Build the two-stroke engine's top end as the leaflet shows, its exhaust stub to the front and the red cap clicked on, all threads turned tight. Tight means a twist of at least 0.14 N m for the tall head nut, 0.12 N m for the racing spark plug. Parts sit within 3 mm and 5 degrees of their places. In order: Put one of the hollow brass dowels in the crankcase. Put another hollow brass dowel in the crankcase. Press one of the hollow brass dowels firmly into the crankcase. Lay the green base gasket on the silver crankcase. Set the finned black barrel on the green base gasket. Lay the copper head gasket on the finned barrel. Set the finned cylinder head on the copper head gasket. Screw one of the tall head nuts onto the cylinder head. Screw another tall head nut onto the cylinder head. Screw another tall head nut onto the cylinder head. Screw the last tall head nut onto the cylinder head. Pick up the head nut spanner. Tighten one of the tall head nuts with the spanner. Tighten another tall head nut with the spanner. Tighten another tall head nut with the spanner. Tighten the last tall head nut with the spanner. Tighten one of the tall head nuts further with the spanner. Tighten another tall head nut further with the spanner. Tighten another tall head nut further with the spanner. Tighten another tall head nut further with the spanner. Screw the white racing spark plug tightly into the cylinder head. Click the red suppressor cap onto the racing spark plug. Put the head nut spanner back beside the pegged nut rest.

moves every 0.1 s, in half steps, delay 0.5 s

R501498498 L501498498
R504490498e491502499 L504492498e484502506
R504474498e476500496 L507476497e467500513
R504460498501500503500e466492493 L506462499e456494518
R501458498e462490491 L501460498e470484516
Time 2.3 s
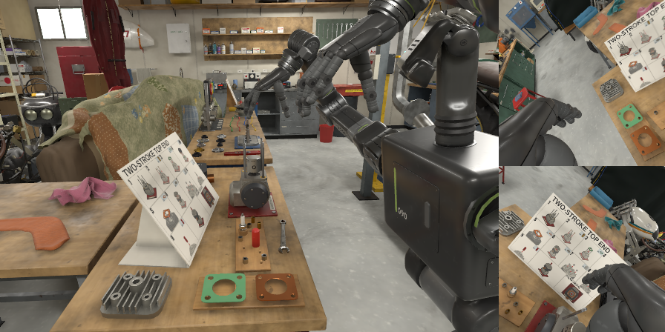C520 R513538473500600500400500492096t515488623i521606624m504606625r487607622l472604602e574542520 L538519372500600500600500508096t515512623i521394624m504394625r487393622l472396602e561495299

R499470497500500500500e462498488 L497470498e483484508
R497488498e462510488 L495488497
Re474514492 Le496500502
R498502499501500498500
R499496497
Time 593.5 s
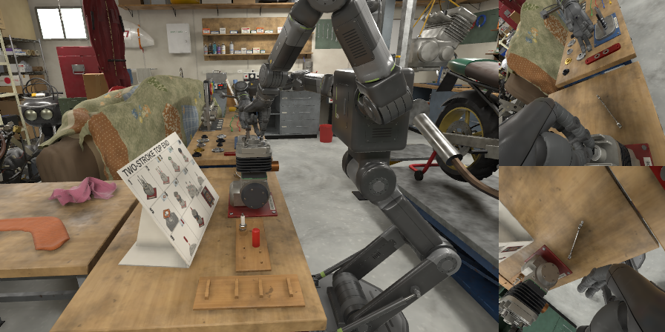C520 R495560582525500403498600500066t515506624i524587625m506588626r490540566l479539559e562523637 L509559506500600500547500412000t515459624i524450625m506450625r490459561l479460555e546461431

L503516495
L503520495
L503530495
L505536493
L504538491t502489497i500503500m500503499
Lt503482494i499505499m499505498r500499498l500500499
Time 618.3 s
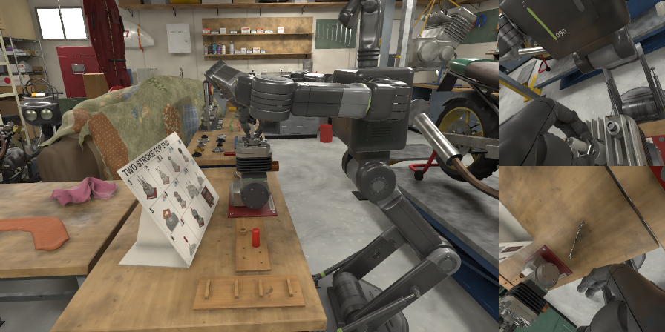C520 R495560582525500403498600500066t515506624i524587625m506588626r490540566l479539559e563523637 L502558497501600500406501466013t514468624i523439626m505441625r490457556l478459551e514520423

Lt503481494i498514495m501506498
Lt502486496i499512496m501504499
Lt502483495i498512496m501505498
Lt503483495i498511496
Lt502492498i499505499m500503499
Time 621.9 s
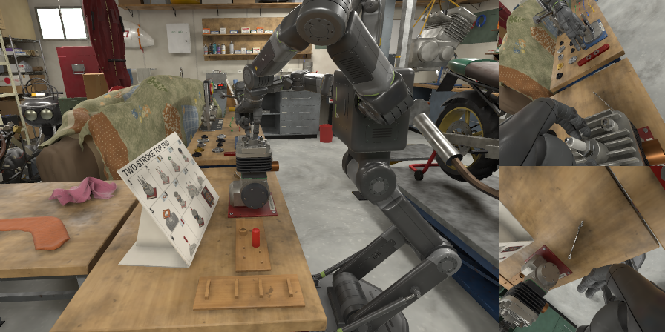C520 R495560582525500403498600500066t515506624i524587625m506588626r490540566l479539559e563523637 L502559497500600500539500408029t515475624i524432626m506432625r490460566l479460559e538478410

L500498500500464500500e507490525
L502498501500462500500e495502507
L500498500502438501500e475516495
L499498497502408501500e454526503
L499500497502386501500e435536524
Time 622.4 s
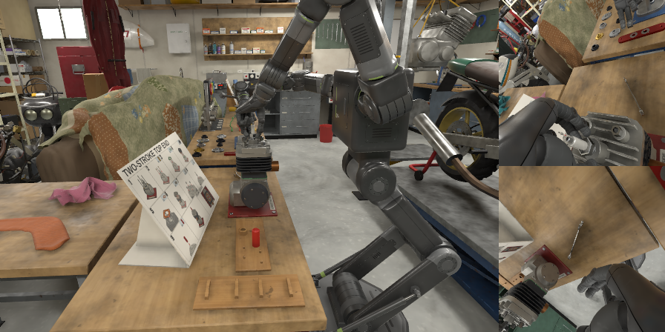C520 R495560582525500403498600500066t515506624i524587625m506588626r490540566l479539559e562523637 L502558496500600500574499433029t515475624i524432626m506432625r490460566l479460559e551458430

L501500498500376500500e423546545
L503500499500374500500m501500500e415560553
L503500499498372499500e422562565
L502500497499372497500
L502500497499372497500i500502499m500501500
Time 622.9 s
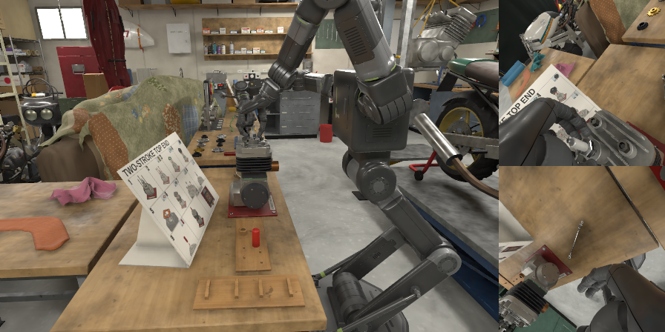C520 R496560582525500403498600500066t515506624i524587625m506588626r490540566l479539559e563523637 L502558497500600500597500477029t515475624i524432626m506432625r490460566l479460559e548459432

L504498498500374500500t500498500i499503500
L503498499500374500500t500500501i500501500e471538560
L503500499498406499500t500496500i500505500m500505500e470540533
L502502497498452499500t500495500i500506500
L501500496500488500500t500494500m500505500
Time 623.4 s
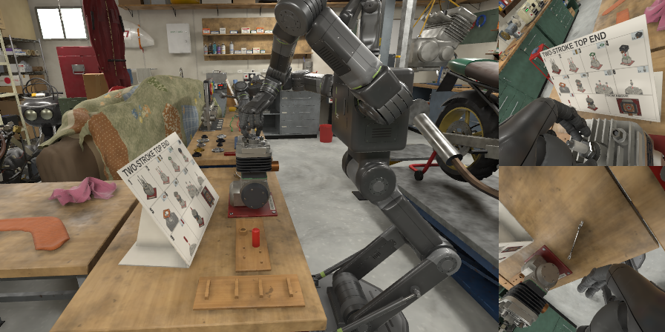C520 R495560582525500403498600500066t515506624i524587625m506588626r490540566l479539559e562523637 L502558497500600501570499571029t515475624i524432626m507432625r490460566l479460559e532471445

Lt500500499i500505500m500505500
L502498497502534501500t500500499i500506500m500505500
L502500497500578500500i500504500m500502500
L501498498500614500500t501491499i499502499m500501499
L503498499500624500500t501483496i498505497m499504497r500500497l500500498
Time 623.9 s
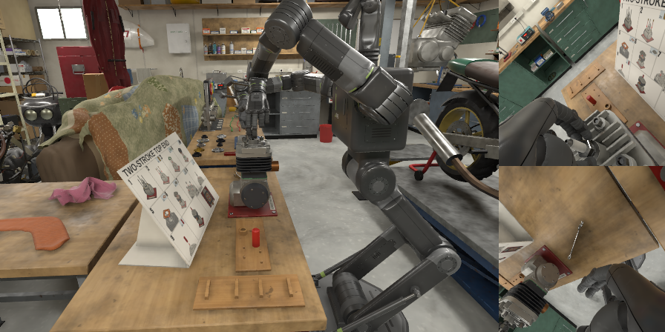C520 R495560582525500403498600500066t515506624i524587625m506588626r490540566l479539559e562523637 L502558497500600500504500600020t515472625i524438626m507437625r490460566l479460559e526478456

L503498499502626501500t502477493i498510495m499507496e514488415
L502498497502626501500t502480494r500500497l500500497
L502498497500624500500t501481494i498512496m500507497r500500497
L501498498500624500500r500500497l501499498e514528376
L501498498500624500500r500500497l501499498
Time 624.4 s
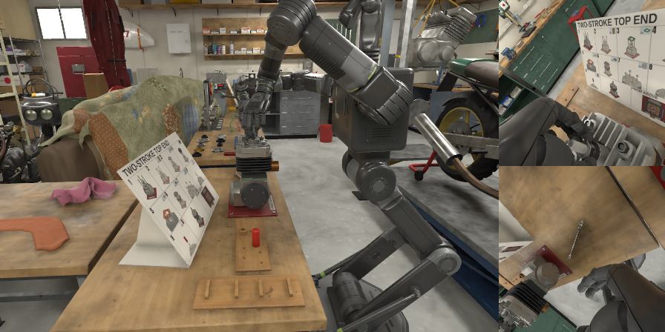C520 R495560582525500403498600500066t515506624i524587625m506588626r490540566l479539559e562523637 L502558497501600500553500585016t515472624i524441626m506441625r490460566l479460559e527476451

L502498497503622499500e523550378
L502498497502612501500i498513495r500499497l500500498e526540402
L502498497502598501500
L502498497500588500500l500500498
L502498497501584498500
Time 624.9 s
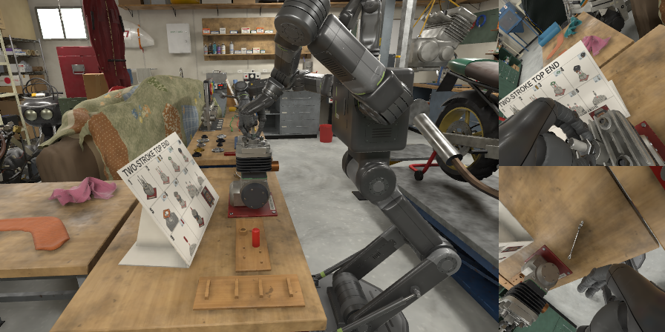C520 R495560582525500403498600500066t515506624i524587625m506588626r490540566l479539559e562523637 L502559497501600500600499499014t515469624i524440626m506441624r490460561l479460555e530477427

L501498498501582498500r499499499l500499498e483578462
L501498498501582498500e469602471
L502498497501586498500t501485496i497511496m500506498e459628482
Re498502499 L502498497501598498500t501488497i497510497m500505499r500499499e451630508
L502498497501608498500m500505498
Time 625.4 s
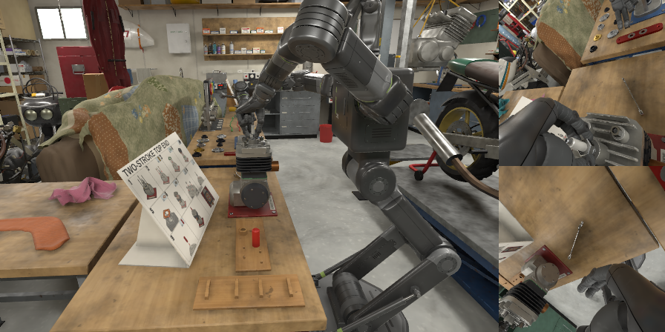C520 R495560582525500403498600500066t515506624i524587625m506588626r490540566l479539559e563523637 L502559497500600499565500424014t515469624i525440626m506441624r491459557l479459552e535487405

L502498497500618500500t502487496i498512496r500499499
L502498497500624500500t502485495i498513495m500507497
L502498497500626500500t502483494i497514494m500508496
L502498497500626500500t502486496i497512496m500506498r500499500e453506601
L503498495500626500500t501488496i498511496m500505498e459486610
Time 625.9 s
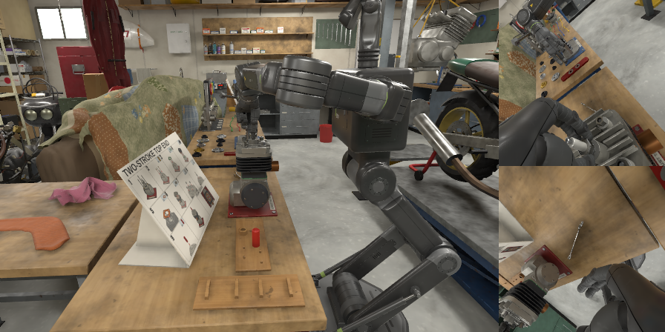C520 R495560582525500403498600500066t515506624i524587625m506588626r490540566l479539559e563523637 L502558497500600500499500400014t514469624i524439626m506440625r490458556l478458551e528511400

L503496495500626500500
L502496497499626502500t502488497e479456605
L501498496499628502500e490426595
L501496496499626502500e507400585
L501496496500612500500t502486496e511418573
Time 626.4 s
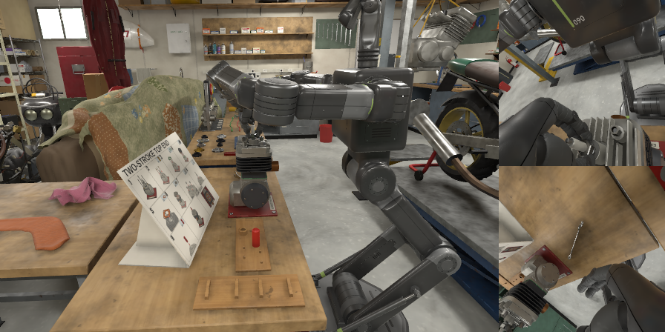C520 R495560582525500403498600500066t515506624i524587625m506588626r490540566l479539559e563523637 L502559497500600500415500447014t515469624i524440626m506440625r490457556l478458551e516522418

L501496496500572500500t503484495i497512496m499506498
L499496494500530500500t502487496i498510496m499505498
Li498511496
L501496496t502486496e503490507
Lt504483495i498512496m500506497e502492504
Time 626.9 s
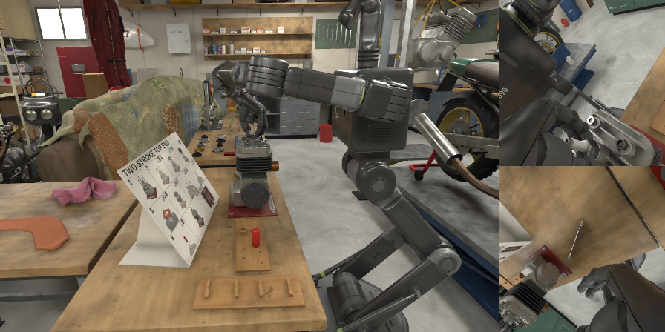C520 R496560582525500403498600500066t515506624i524587625m506588626r490540566l479539559e563523637 L502559497500600500411500546014t514469624i524440626m507441625r490457556l478458551e512510441

Lt504481494i497513495m500507497
Lt504483495i497512496
Lt501492498i499505498m500503499
Lt500501500i501500500m500499500
Lt500501500i501499500m500499500
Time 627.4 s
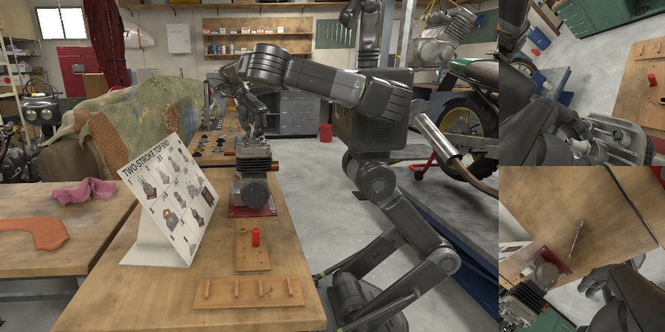C520 R495560582525500403498600500066t515506624i524587625m506588626r490540566l479539559e562523637 L502559497501600500423500564014t514469624i524441625m506441625r490457556l478458551e513504446

Lt500502500i500498500m500498500
Lt500502500i500498500m500498500
Lt501503500i500496500m500496500
Lt501504500i500493500m500493500r500502503l500501504
Lt501502500r500501503l500501503
Lt501500500i499497500m501497500r500502506l500502505
Lr500501504l500501503
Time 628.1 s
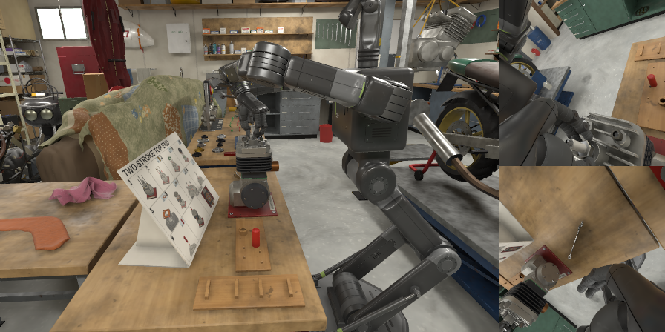C520 R495560582525500403498600500066t515506624i524587625m506588626r490540566l479539559e563523637 L502558497500600500423500564019t513472624i524438626m506438625r490457556l478458551e513503446

Ll500500503
Lr500500502l500500503
L502500497500468500500r500500502l501500502
L502500497500422500500r500500502e501504467
L502498497500386500500r500500502l501500501
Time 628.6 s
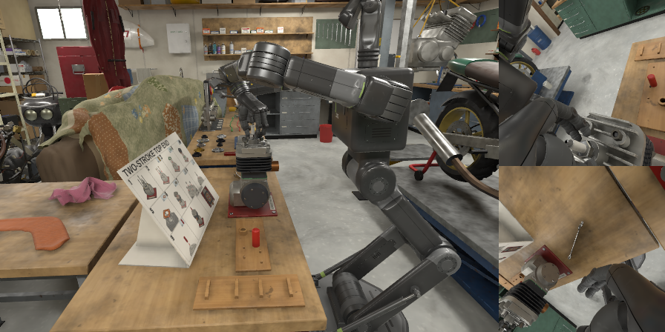C520 R495560582525500403498600500066t515506624i524587625m506588626r490540566l479539559e563523637 L502558497500600500423500564029t514475624i524432626m506431625r490459561l478460555e513503446

L501496498500376500500e511496427
L502498497500374500500r500501501
L502498497500374500500
L502498497502374501500
L503496499502374501500
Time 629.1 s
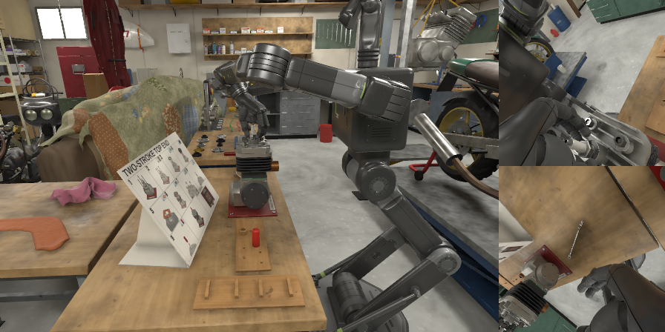C520 R495560582525500403498600500066t515506624i524587625m506588626r490540566l479539559e563523637 L502559497500600500407500538028t515475624i524432626m507431625r490459564l479460558e513504443

L501496498502374501500
L504498498502374501500e561454421
L502498497502376501500
L504496498502382501500e570404473
L503496499502390501500
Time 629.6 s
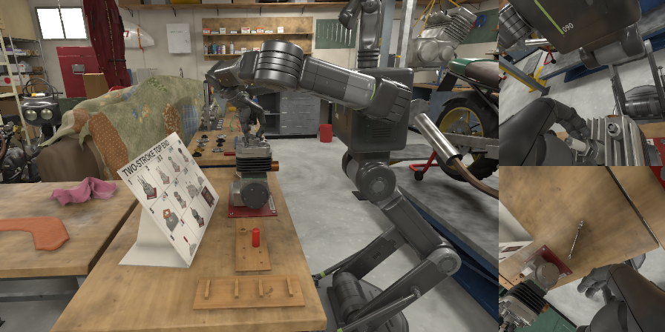C520 R495560582525500403498600500066t515506624i524587625m506588626r490540566l479539559e563523637 L502559497500600499420499440028t515475624i524432626m507431625r490460566l479461559e517503422

L503496502502398501500e578348566
L503498502502404501500
L502496497502422501500e584358635
L501496496500442500500e559414598
L501498496500458500500e529462554
